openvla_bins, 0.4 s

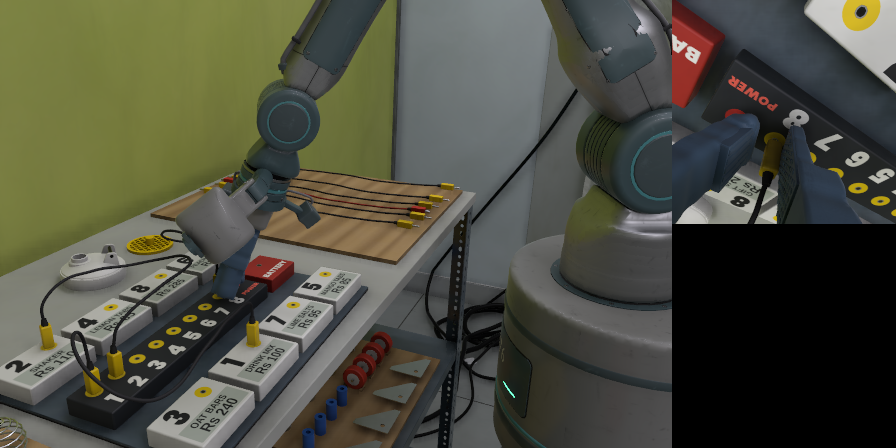R -147 83 826, -36 86 35, -6 35 -93, 21. Base. Camera 1283, 0 -93 -36

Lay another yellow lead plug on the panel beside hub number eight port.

135 116 123 128 128 128 50 128 128 128
